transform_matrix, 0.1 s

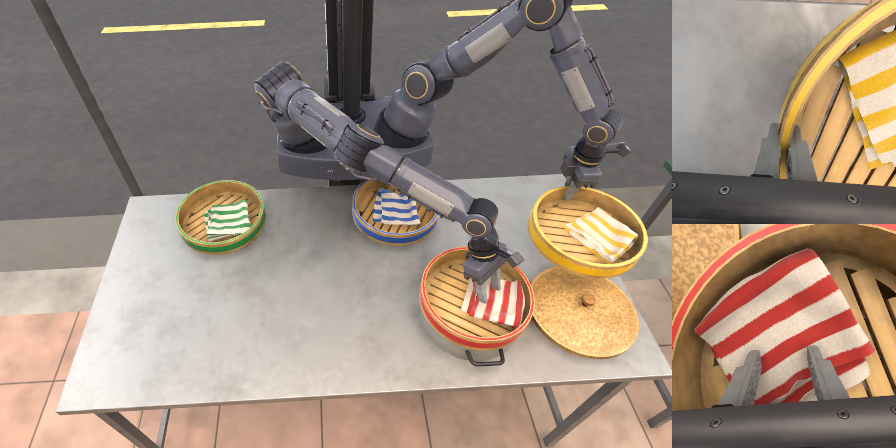R 568 297 838, 29 23 -93, 63 -78 0, 44. L 321 565 911, 0 0 -100, 100 -6 0, 6. Base. Camera 1144 -93 1796, -65 2 -76, 6 100 -2
right matrix: 0.721 0.630 0.289 0.568 0.585 -0.777 0.234 0.297 0.372 0.000 -0.928 0.838; gripper: 0.044
left matrix: 0.059 0.998 0.000 0.321 0.998 -0.059 0.003 0.565 0.003 0.000 -1.000 0.911; gripper: 0.006
base: 0.000 0.000 0.000

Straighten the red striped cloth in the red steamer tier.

right matrix: 0.721 0.630 0.289 0.568 0.585 -0.777 0.234 0.297 0.372 0.001 -0.928 0.838; gripper: 0.045
left matrix: 0.059 0.998 0.009 0.321 0.998 -0.059 0.003 0.565 0.004 0.009 -1.000 0.912; gripper: 0.000
